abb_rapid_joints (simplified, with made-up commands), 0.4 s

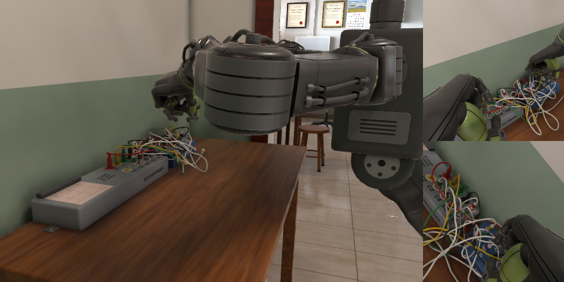R joints 95 33 -94 98 66 -60 46, 558 -65 133, 4 -2 -100, 90 44 3, 14, tips 17 26 106, 17 66 107, 6 44 75, -10 41 66, -21 39 60. L joints 84 73 -79 134 55 -44 75, 449 148 208, 23 -50 -83, -94 11 -32, 13, tips 18 -27 106, 18 -66 108, 6 -43 74, -10 -40 66, -21 -39 59. Torso joints 331. Base. Camera 33 881 333, 40 -89 -23, -91 -41 1
T_ROB_R: MoveAbsJ [95.4,33.3,-94.2,97.7,66.0,-60.0,45.9], v10, fine, tool0;
T_ROB_R: g_MoveTo 14.1;
T_ROB_R: Set_thumb [16.9,25.8,106.1];
T_ROB_R: Set_index [17.4,66.2,107.1];
T_ROB_R: Set_middle [6.2,43.5,74.5];
T_ROB_R: Set_ring [-9.7,40.7,65.7];
T_ROB_R: Set_little [-21.5,39.1,59.6];
T_ROB_L: MoveAbsJ [84.3,72.9,-78.5,134.4,54.5,-43.8,75.0], v10, fine, tool0;
T_ROB_L: g_MoveTo 12.9;
T_ROB_L: Set_thumb [17.6,-27.0,106.3];
T_ROB_L: Set_index [17.6,-66.3,107.6];
T_ROB_L: Set_middle [6.5,-43.5,73.8];
T_ROB_L: Set_ring [-9.9,-40.0,66.0];
T_ROB_L: Set_little [-21.4,-39.0,59.4];
Set_torso [331.5];
Set_base [0.0,0.0,0.0];

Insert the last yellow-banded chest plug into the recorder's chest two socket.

T_ROB_R: MoveAbsJ [92.0,50.4,-96.5,101.5,68.9,-52.3,41.0], v300, fine, tool0;
T_ROB_R: g_MoveTo 11.9;
T_ROB_R: Set_thumb [16.9,27.5,106.0];
T_ROB_R: Set_index [17.0,66.7,107.8];
T_ROB_R: Set_middle [6.3,43.5,74.6];
T_ROB_R: Set_ring [-9.7,40.5,65.7];
T_ROB_R: Set_little [-21.4,38.9,59.2];
T_ROB_L: MoveAbsJ [80.1,68.1,-78.6,132.9,41.3,-40.8,86.7], v100, fine, tool0;
T_ROB_L: Set_index [18.0,-66.4,107.5];
T_ROB_L: Set_middle [5.7,-43.7,73.6];
T_ROB_L: Set_ring [-9.9,-40.0,65.5];
T_ROB_L: Set_little [-20.8,-39.1,58.9];
Set_torso [332.3];
Set_base [0.0,-0.2,0.0];
